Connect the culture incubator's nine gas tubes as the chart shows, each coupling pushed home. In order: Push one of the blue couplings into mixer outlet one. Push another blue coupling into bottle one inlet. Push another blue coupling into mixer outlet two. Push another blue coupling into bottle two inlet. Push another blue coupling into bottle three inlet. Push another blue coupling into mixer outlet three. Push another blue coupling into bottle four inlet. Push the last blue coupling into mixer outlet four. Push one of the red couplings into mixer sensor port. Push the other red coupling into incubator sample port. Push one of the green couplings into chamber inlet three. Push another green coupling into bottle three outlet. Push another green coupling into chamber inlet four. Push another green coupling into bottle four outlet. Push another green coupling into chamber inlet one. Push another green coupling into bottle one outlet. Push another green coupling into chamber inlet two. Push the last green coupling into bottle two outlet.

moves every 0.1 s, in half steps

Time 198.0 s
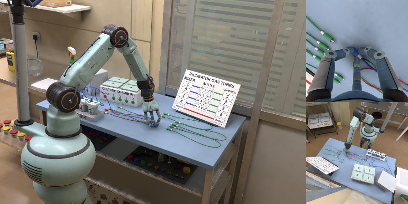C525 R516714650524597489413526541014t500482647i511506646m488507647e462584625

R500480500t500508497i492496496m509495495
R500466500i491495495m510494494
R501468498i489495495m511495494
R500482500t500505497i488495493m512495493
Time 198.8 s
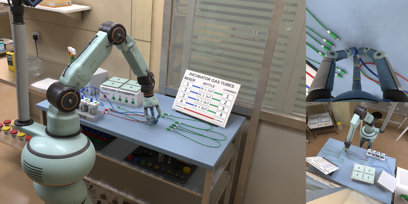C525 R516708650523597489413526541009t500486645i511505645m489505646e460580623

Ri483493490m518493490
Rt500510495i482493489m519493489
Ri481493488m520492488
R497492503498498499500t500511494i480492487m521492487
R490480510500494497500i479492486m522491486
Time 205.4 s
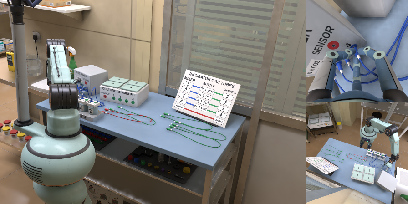C525 R397709749564552557479583448007t500488644i510505645m490505645e381613660

R511506509
R512506510
R512506510
R514506511
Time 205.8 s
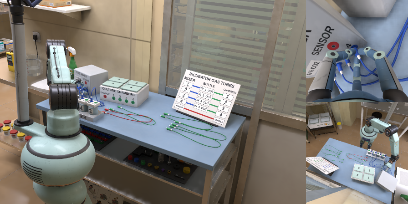C525 R398709749565551557479583449007t500489644i510506645m490506645e381614661

R515506513
R517504517
R519504518
hold
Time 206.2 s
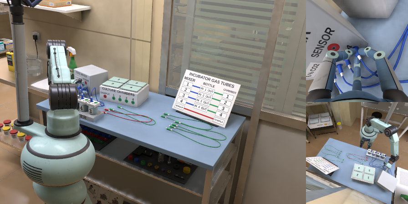C525 R399709751565551557479583449007t500489643i510507645m490507646e382614661

R514506511500500500500
hold
hold
R509504508t500513493i477486484m524486483
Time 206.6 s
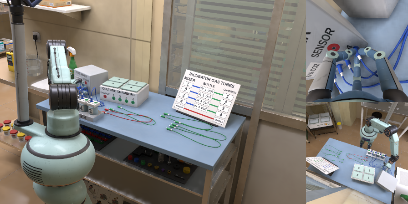C525 R399709750564551557479583449007t500489643i510507645m490506646e382614661

R506504502t500511494i480487486m521487485
R501502498t500510495i481489488m520488487
R498502496t500510495i482490489m519489488
R498502496t500510496i483490490m518490489
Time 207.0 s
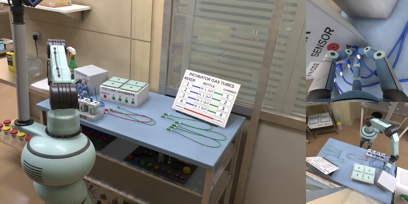C525 R399709750565551557479583449008t500488644i510505645m489505646e381613661

Rt500509495i483491490
Ri484491490m518491489
Rt500510495i484492490
Rm517492490
R501500498t500506497i489495494m512495493
R502500501t500498500i500501498m501501498
R502500501t500493502i507505501m494505501
Rt500492502i508506501m493506501
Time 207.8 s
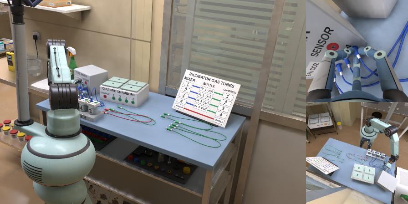C525 R399709750565551557479583449013t500485645i512506645m487506646e381614661

Rt500492502i508506502m492506501
R498500499t500495501i504503501m493506501
R494498495t500495501i501501500
R491496492
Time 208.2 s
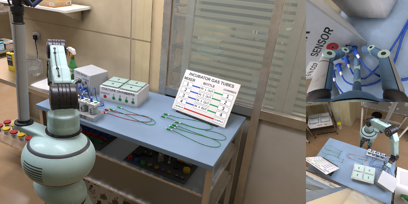C525 R398709749565551557479583449028t500478646i519511647m481511647e381613661

R488492490t500499501m497502500
R485486490t500501500
R484476492t500502500m499501500
R482466493
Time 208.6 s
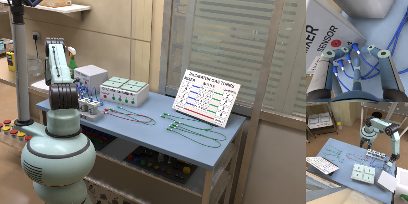C525 R395706747565551557479583449029t500478647i519511647m479513646e380610659

R477456497498506506500m500499500
R470444502497510513500m502498500
R471424504496514517500
R478404505495518522500m502498500
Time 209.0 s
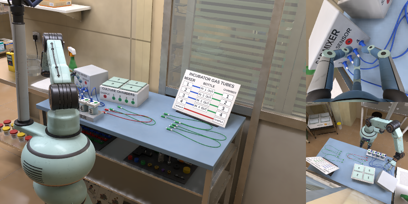C525 R389694747564557552469580449028t500479647i519511647m480512647e379602655

R507394498490524528500
R539390488489526532500
R575414471489526532500
R600440457487526531500
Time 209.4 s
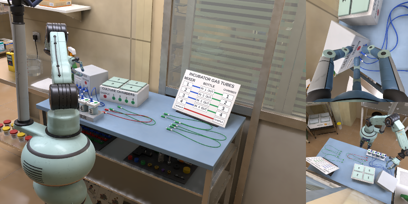C525 R396673743557574536443567452027t500479647i519511647m481510647e388588648

R614466446486526527500
R616486440488526524500
R614500436489524522500
R617506433491524521500
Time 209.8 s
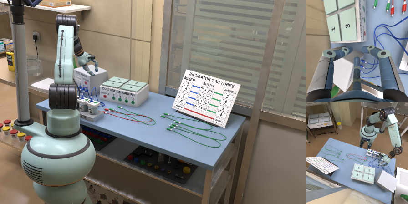C525 R421669730546586520424550459027t500479647i519511647m481510647e404576641

R614510433490522518500
R613514432492522516500
R611518431493522518500
R609520429495522516500
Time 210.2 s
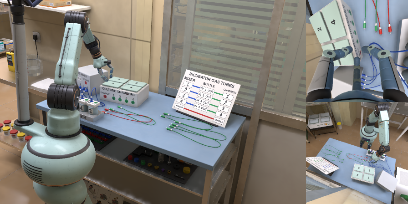C525 R445672716536593509412537470027t500479647i519511647m481510647e417571635

R608522428496522515500
R606524427496522515500
R604526427497522513500
R604528427497522513500
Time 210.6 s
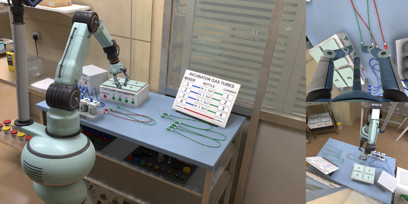C525 R468678699526597501405526485027t500479647i519511647m481510647e429569630

R601530427498522512500
R602534426498522512500
R598536425500522513500
R596540424501522511500t500503500i497498500m503499500
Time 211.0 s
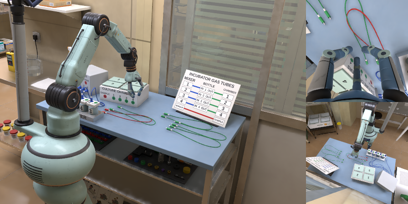C525 R490685683516599497401516501027t500479647i519511647m481510647e442572627

R594546427501522511500t500504498i496497498m505498498
R587554432503522513500t500503500i497498500m503499500
R572556440504520511500t500504498i495497498m505497498
R559554450504518508500t500498501i501501501m499501501
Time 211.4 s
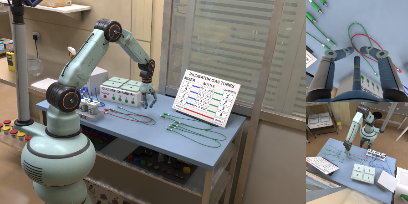C525 R508696668506600497402506517019t500483646i515508646m485509646e456578624

R543550463502516507500t500504499i495497498m505497498
R532544474503512505500t500499501i502501501m498501501
R521536481502508504500i501501501
R513524487502506504500
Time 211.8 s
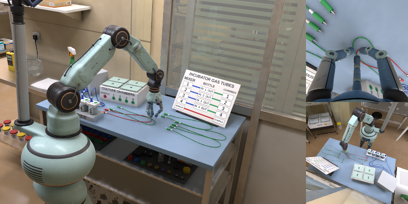C525 R516706662501600499404501526017t500483646i514508646m486508646e465585624

R507512495502504501500
hold
hold
hold
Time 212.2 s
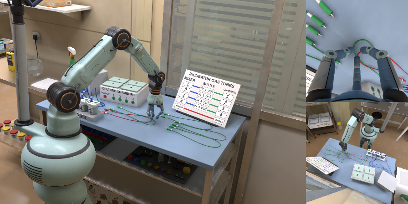C525 R517707661500600500404500528019t500483646i515509646m484509646e466586624

hold
R500504500500496500500
R501510498500494500500
R501512498500492500500
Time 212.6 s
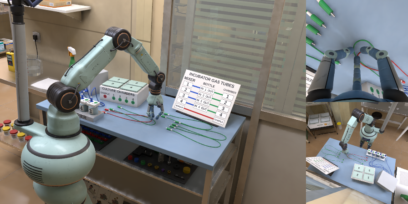C525 R517708661500600500403500526019t500483646i515509646m484509646e466586624

R503510500500492500500
R502510501500492500500
R500512500500492500500
R501512498500492500500
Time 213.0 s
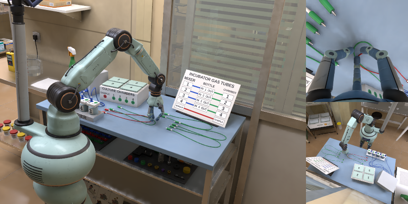C525 R517711661500600500402500520019t500483646i515509646m484509646e467588625

R501512498500492500500
R503512500500492500500
R500512500
R500510500
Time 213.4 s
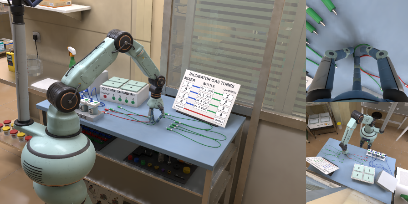C525 R517713661500600500401500515019t500483646i515509646m484509646e468589625

R500508500
R500508500
R500506500
R500506500
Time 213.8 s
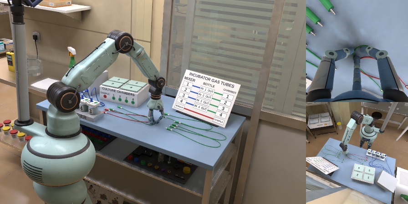C525 R517715661500600500401500515019t500483646i515509646m484509646e469590626

R500506500
R500500500
Rt500499500
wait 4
Ri499499500
Rt500504500i496498500m504498500
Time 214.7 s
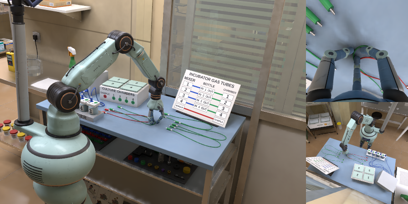C525 R517715661500600500401500515020t500482646i515509646m484509646e469590626

hold
Rt500504500i496498500
Rt500504500i496497500m504498500
Rt500504500i496497500m504498500
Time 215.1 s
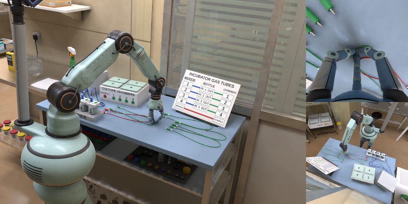C525 R517715661500600500401500515011t500486646i511507647m488507646e469590626

Rt500504500i496497500m504498500
Rt500505500i496497500m504497500
Rt500505500i495497500m504497500
Rt500506500i495497500m504497500
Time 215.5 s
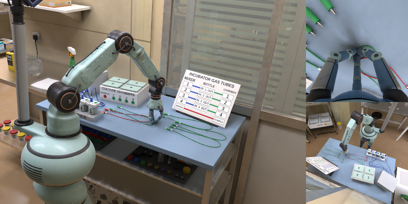C525 R517715661500600500401500515003t500490647i507504647m492506647e469590626

Rt500507499i494497499m505496499
Rt500508499i493496499m506496499
Rt500503498m507495498
Ri497498498m507495498
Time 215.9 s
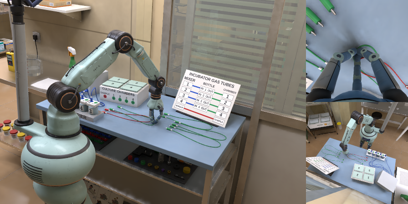C525 R517715661500600500401500515000t500492649i505503649m494505649e469590625

Rt500509496i491495495m507495496
Rt500512495i487493492m511493492
Rt500514494i484491490m514492490
hold
